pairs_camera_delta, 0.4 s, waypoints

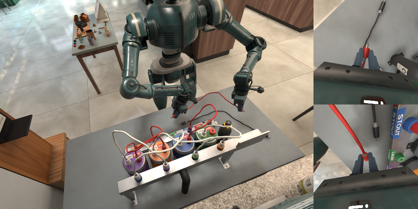R 116 66 981, -19 69 70, 30 72 -63, 16. L 482 21 898, 31 71 63, -53 68 -51, 16. Base. Camera 868, -10 -64 -76

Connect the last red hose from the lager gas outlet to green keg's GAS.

R: position x=-5 y=+13 z=-30 rotation rx=+5.0 ry=+24.2 rz=-1.3 grip=-16 | L: position x=-76 y=-22 z=-45 rotation rx=+5.1 ry=-29.0 rz=-4.6 grip=-16 | base forward=+0 left=+1 turn_left=+0.0
